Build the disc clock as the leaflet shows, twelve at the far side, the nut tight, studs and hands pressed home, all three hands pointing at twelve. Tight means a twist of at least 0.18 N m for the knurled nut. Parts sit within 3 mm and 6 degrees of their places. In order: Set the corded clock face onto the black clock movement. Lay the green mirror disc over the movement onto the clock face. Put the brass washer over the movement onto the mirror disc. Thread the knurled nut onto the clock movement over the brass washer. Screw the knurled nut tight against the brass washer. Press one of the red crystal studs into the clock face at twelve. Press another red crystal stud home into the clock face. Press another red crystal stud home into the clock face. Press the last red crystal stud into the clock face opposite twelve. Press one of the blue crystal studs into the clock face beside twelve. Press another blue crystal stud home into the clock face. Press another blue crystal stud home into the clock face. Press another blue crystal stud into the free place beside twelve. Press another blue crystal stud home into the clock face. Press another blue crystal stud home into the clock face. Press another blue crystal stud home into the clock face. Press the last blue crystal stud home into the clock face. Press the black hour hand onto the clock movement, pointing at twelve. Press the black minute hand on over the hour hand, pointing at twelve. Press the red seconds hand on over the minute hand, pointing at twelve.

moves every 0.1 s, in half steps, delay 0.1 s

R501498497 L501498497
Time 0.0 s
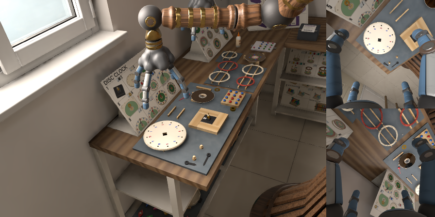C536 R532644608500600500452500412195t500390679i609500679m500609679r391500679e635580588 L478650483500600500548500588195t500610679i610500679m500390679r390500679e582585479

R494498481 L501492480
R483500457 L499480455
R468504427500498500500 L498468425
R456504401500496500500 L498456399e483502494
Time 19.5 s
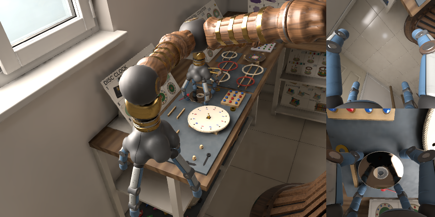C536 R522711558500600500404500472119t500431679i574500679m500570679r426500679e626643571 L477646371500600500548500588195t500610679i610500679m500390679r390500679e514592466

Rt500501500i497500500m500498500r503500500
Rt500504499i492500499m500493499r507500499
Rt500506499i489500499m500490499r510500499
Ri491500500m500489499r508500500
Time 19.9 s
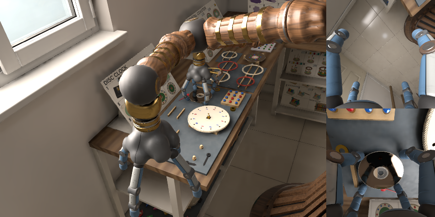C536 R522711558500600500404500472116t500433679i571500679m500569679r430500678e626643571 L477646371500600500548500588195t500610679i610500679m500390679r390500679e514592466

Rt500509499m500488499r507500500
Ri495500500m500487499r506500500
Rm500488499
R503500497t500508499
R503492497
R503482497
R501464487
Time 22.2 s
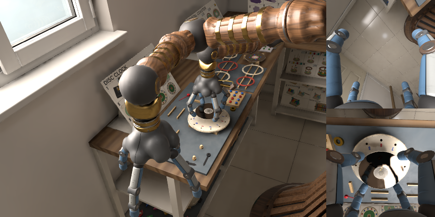C536 R526698506500600500404500472115t500433679i569500679m499568679r433500679e611643564 L477646371500600500548500588195t500610679i610500679m500390679r390500679e514592466

hold
R504512500t500510499i493500500m500486498r507501499
R504524500m500485498r508501499
R503526501
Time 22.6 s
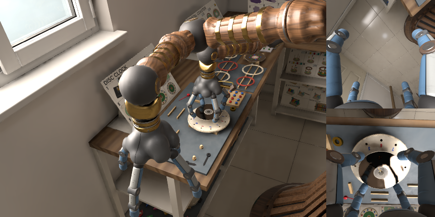C536 R526700506500600500404500472115t500434679i568500679m499568679r433500679e612643564 L477646371500600500548500588195t500610679i610500679m500390679r390500679e514592466

R503520501t500509498i493500499m500487498r507500499
R503516501i494500499
R502512499t500506499i495500499m500490499r505500499
R502506499t500502500i498500500m500497500r502500500
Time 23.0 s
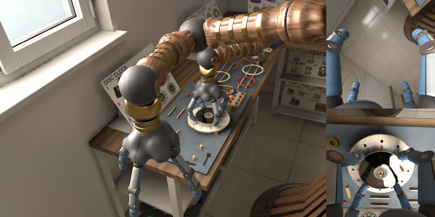C536 R526704506500600500404500472115t500434679i568500679m500568679r434500678e613645563 L477646371500600500548500588195t500610679i610500679m500390679r390500679e514592466

R502502499t500499500i501500500m500501500r499500500
Rt500499500m500501500r499500500
Rt500498500i502500500m500502500r498500500
Rt500498500i503500500m500502500r498500500
Rt500495500i506500500m500505500r495500500
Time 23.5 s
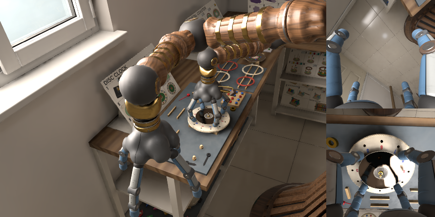C536 R526705506500600500404500472120t500431679i570500679m500570679r431500678e613645563 L477646371500600500548500588195t500610679i610500679m500390679r390500679e514592466

Ri506500500m500506500
Ri505500500
Ri504500500m501504500
R502496499t500497500i507499500m500506500r497500500
R502484499t500494500i512499500m500510500r493500501
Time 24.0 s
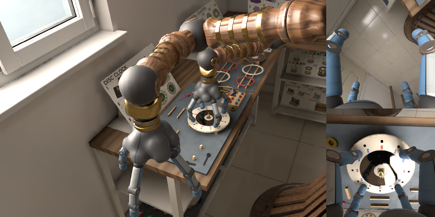C536 R526705506500600500404500472128t500427679i574501679m500574679r427500678e613645563 L477646371500600500548500588195t500610679i610500679m500390679r390500679e514592466

R502470499t500494500i506499500m500504500
R503468501i501500500m500501500r496500500
R503474501i497500500m500498500
R502486499
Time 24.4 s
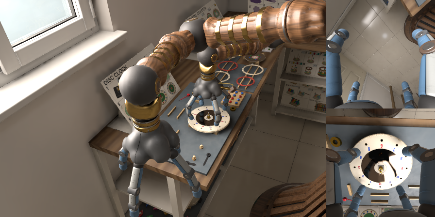C536 R526700506500600500404500472141t500421679i583500679m500581679r421500679e612644564 L477646371500600500548500588195t500610679i610500679m500390679r390500679e514592466

hold
hold
hold
Rt500498500i503500500m500501500r496500500
Rt500491502i520500500m500509502r485500500
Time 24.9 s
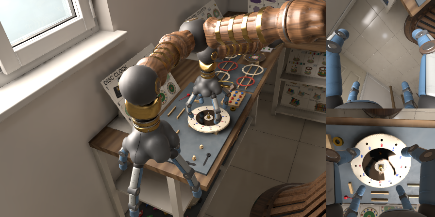C536 R526698506500600500404500472140t500420679i580500679m500580679r420500679e612644564 L477646371500600500548500588195t500610679i610500679m500390679r390500679e514592466

Rt500483502i539500495m500519501r459500494
Rt500479501i549500486m500522500r449500487
Rt500481498i541500483m500520498r455500482
Rt500488498i527500484r472500483
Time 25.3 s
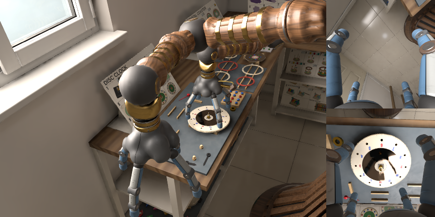C536 R526698506500600500404500472182t500399681i625500671m500601680r374500671e612644564 L477646371500600500548500588195t500610679i610500679m500390679r390500679e514592466

Ri514500489
Rt500497500
Rt500499500i503500497
Ri503500497r499500499
R507500512500494500500t500508500i506500495m500494500
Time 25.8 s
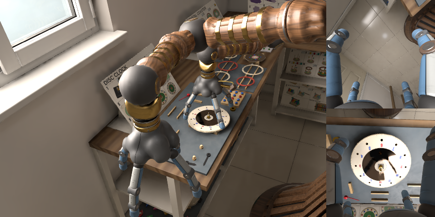C536 R526698506500600500404500472195t500390679i640500662m500609679r355500658e612644564 L477646371500600500548500588195t500610679i610500679m500390679r390500679e514592466

R513502533500484500500t500512500m500488500e513484527
R519504559500474500500t500511500m500488500e527476545
R529506583500462500500t500508500m500489500e543468558
R534508601500454500500t500506500m500489500e554460564
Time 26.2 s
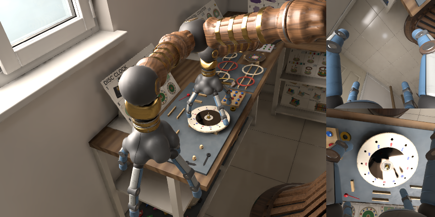C536 R528699513500600500408500461177t500401679i645500658m500598679r354500658e616641569 L477646371500600500548500588195t500610679i610500679m500390679r390500679e514592466

R537510608500452500500t500505500m500488500e557454566
R537510608499450498500t500506500m500488500
R537510608499450498500t500507500m500488500
R535510609500450500500t500508500m500488500
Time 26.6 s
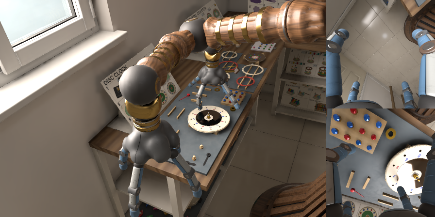C536 R535702536500600500428500431155t500409679i646500658m500584679r354500658e628631584 L477646371500600500548500588195t500610679i610500679m500390679r390500679e514592466

R535508609500450500500t500508500m500488500
R535508602502454499500t500508500m500488500
R532508595502456499500t500508500m500488500
R525510572500466500500t500508500m500488500
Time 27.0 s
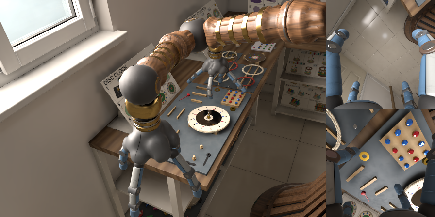C536 R544705563500600500463500407128t500421679i646500658m500568679r354500658e643618596 L477646371500600500548500588195t500610679i610500679m500390679r390500679e514592466

R515514543500480500500t500509500m500488500e512480513
R507512519502490499500t500509500m500488500
Rt500511500m500488500
Rt500512499m500488496
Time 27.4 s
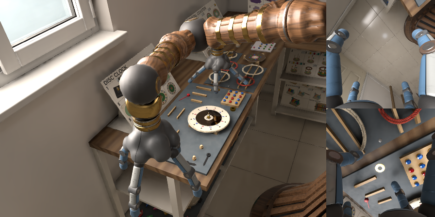C536 R546707572500600500476500403105t500430679i646500658m500555679r354500658e645616598 L477646371500600500548500588195t500610679i610500679m500390679r390500679e514592466

R501498497t500512499m500488491
Rt500513500m500489490
Rt500512500m500488488
Rt500512496m500495493
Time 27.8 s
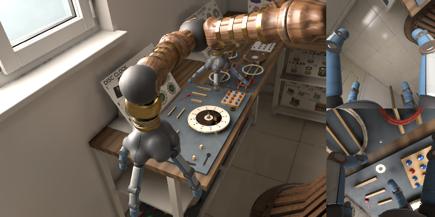C536 R546707572500600500476500403075t500446679i646500658m500540671r354500658e645615598 L477646371500600500548500588195t500610679i610500679m500390679r390500679e514592466

Rt500512490m500496495
Rt500511488m500497498
Rt500511489
Rt500507497i499500500m500497498r501500501
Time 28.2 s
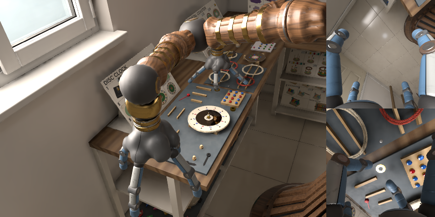C536 R546707572500600500476500403051t500462670i646500658m500533663r354500658e645616598 L477646371500600500548500588195t500610679i610500679m500390679r390500679e514592466

Rt500505499i497500503m500490494r505500505
Rt500497500i500500499m500499500r499500500
Rt500499497i503500497m500502502
Rt500501497r498500498
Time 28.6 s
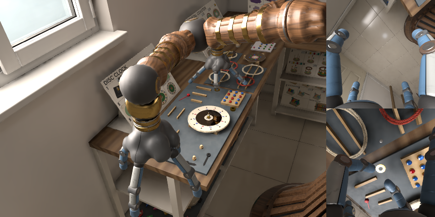C536 R546707572500600500476500403038t500469665i643500661m500526660r356500660e645616598 L477646371500600500548500588195t500610679i610500679m500390679r390500679e514592466

Rt500504498i499500501m500495498r501500501
Rt500500499i501500499m500499501r499500499
Rt500501500i501500500m500499500
Rt500502501m500502502
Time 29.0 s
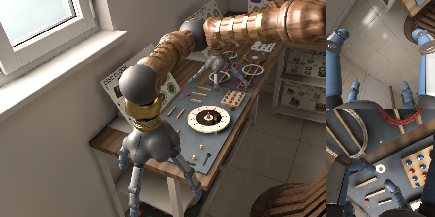C536 R546707572500600500476500403037t500470662i645500659m500527661r356500660e645616598 L477646371500600500548500588195t500610679i610500679m500390679r390500679e514592466

Rr498500498
Rt500501500
Ri501500499
Rr497500497
R501508497
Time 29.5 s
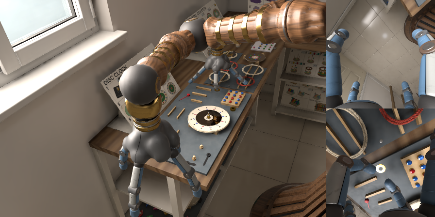C536 R546707572500600500476500403037t500471663i645500659m500528663r356500660e645616598 L477646371500600500548500588195t500610679i610500679m500390679r390500679e514592466

R499522496
R499532496
R501532497
R501524497
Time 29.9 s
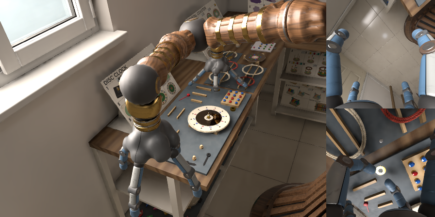C536 R546712571500600500476500403038t500471663i645500659m500528663r357500660e644618597 L477646371500600500548500588195t500610679i610500679m500390679r390500679e514592466

R501516497
R502510499
hold
hold
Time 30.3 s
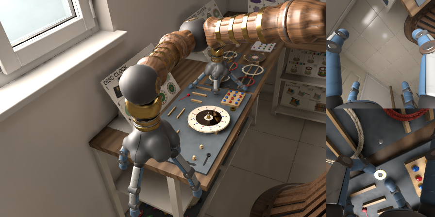C536 R546716571500600500476500403037t500471663i645500659m500528662r357500660e644619595 L477646371500600500548500588195t500610679i610500679m500390679r390500679e514592466

Rt500502501m500498501r497500498
R502502499500500500500t500505501m500496501
hold
Rt500505500m500495500
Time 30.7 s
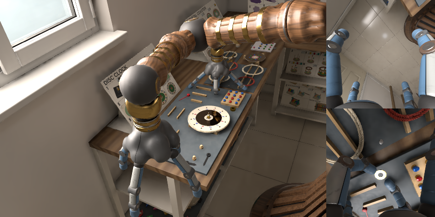C536 R546716571500600500476500403033t500474663i645500659m500527663r355500658e644619595 L477646371500600500548500588195t500610679i610500679m500390679r390500679e514592466

R501504497t500505500m500495500
Rt500505497i500501500m500492496r502500502
Rt500510493i496500503m500484490r507500506
Rt500512492i492500506m500482487r508500506
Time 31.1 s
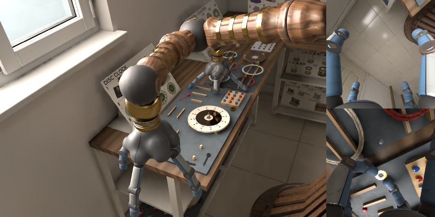C536 R546716571500600500476500403024t500479662i644500659m500522662r355500658e644619595 L477646371500600500548500588195t500610679i610500679m500390679r390500679e514592466

Rt500508495i489500509m500487492r508500506
Rt500507496i493500505m500488493r508500506
Ri496500502r508500506
Ri498500501m500489494
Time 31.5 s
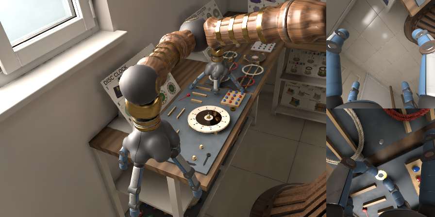C536 R546716571500600500476500403023t500479662i631500670m500522662r362500664e644620595 L477646371500600500548500588195t500610679i610500679m500390679r390500679e514592466

Rt500506496i495500503r508500505
Ri493500504m500490494r508500505
R504494499m499491494r508500505
R504484499t500505497i496500502r508500505
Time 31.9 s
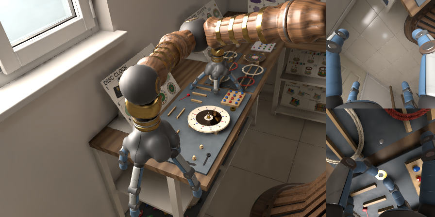C536 R546716571499600500476500403023t500479662i625500673m501522662r365500666e645620595 L477646371500600500548500588195t500610679i610500679m500390679r390500679e514592466

R502460499i496500502m500492495r508500505
R498440490i496500502r508500505
R487434456r508500505
R475444417500500500500i497500501r508500504e452492500
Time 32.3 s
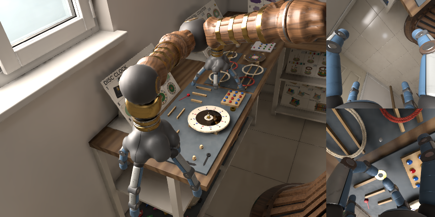C536 R545706570500600500476500403023t500479663i620500675m499521662r375500672e645617597 L477646371500600500548500588195t500610679i610500679m500390679r390500679e514592466

R467466392m501493496r509500504
R464488383i498500501r506500503
R462498379i498500501
R464498379t500504497
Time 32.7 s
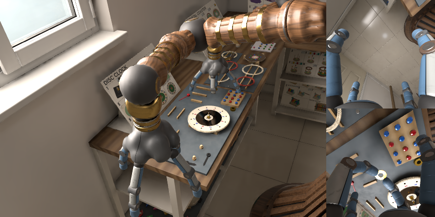C536 R538700547500600500476500403023t500479663i617500677m500522663r384500677e633618595 L477646371500600500548500588195t500610679i610500679m500390679r390500679e514592466

R465500381m500493496
R466500382e417522454
R466500389m500494496e420518452
R470498398e429516453
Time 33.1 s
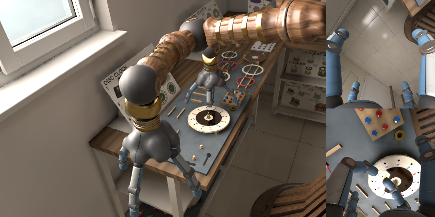C536 R530700518500600501476501403023t500479662i616500677m500522663r384500677e611625582 L477646371500600500548500588195t500610679i610500679m500390679r390500679e514592466

R478498423m501494496
R487498451499500503500
R495500478
hold
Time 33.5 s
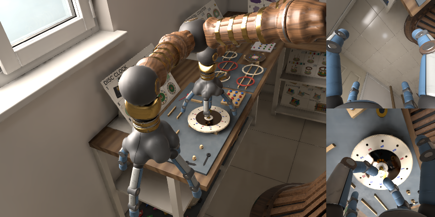C536 R526700506500600501476500403023t500479662i616500677m500522663r384500677e604627576 L477646371500600500548500588195t500610679i610500679m500390679r390500679e514592466

R502498499
hold
R502500499
R503512501
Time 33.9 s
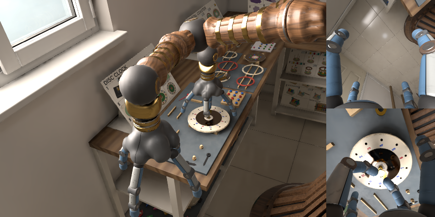C536 R526700506499600500476500403023t500479662i616500677m500522663r384500677e603627576 L477646371500600500548500588195t500610679i610500679m500390679r390500679e514592466

R503522501
R503524501
R503520501
R500514500
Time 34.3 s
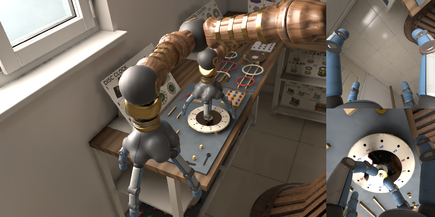C536 R526705506499600500476500403023t500479662i616500677m500522663r384500677e604628575 L477646371500600500548500588195t500610679i610500679m500390679r390500679e514592466

R500508500
hold
hold
hold
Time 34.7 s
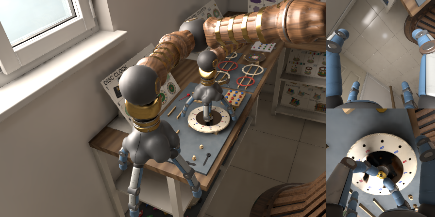C536 R526707506499600500476500403023t500479662i616500677m500522663r384500677e605629575 L477646371500600500548500588195t500610679i610500679m500390679r390500679e514592466

R502506499
R502514499t500502498m500495497
Rt500501499m500498499
Rt500500501m500501501
Rt500499501m500502501
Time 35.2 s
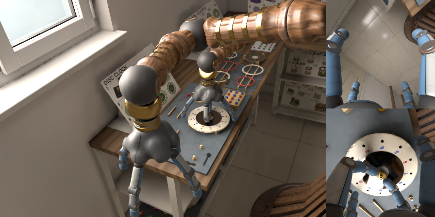C536 R526708506499600500476500403023t500478661i616500677m501521661r384500677e605630575 L477646371500600500548500588195t500610679i610500679m500390679r390500679e514592466

Rt500498501m500503501
Rt500497501m500503501
Rt500495501m500504501
Rt500496500
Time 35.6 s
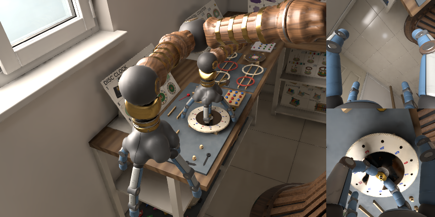C536 R526709506499600500476500403029t500476662i616500677m501524662r384500677e605630574 L477646371500600500548500588195t500610679i610500679m500390679r390500679e514592466

Rt500498500i509500496r491500496
Ri517500491r483500491
R503498501t500499500i521500487m499501500r480500488
R503488501i518500487r481500487
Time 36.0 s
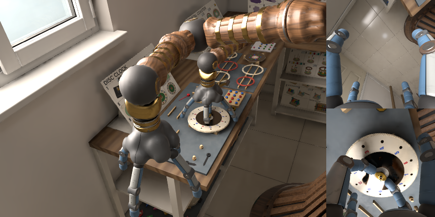C536 R526709506499600500476500403034t500473663i624500673m501527663r376500674e605630574 L477646371500600500548500588195t500610679i610500679m500390679r390500679e514592466

R506476500r486500489
R523466497499508498500i508500493r491500493
R546462497496516495500i505500496r495500496
R579474494494522491500e552516516
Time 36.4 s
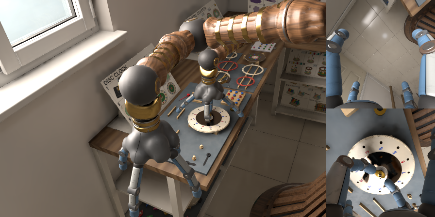C536 R529703506500600499472499404036t500472663i643500660m500528663r355500659e608630576 L477646371500600500548500588195t500610679i610500679m500390679r390500679e514592466

R607490492494526490500i502500499e575526515
R621500490494528490500e591532511
R626502490493528488500e598528508
R626502490493530488500i501500499e599524505
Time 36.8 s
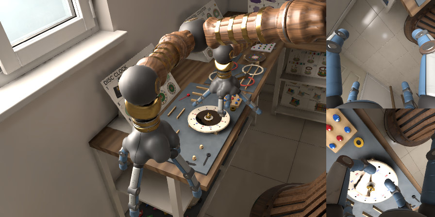C536 R552701505505600494453497412036t500472662i645500659m500528663r354500658e628636580 L477646371500600500548500588195t500610679i610500679m500390679r390500679e514592466

R623500489495530487500
R617500490494526485500
R604502490494522485500
R575510493497516488500
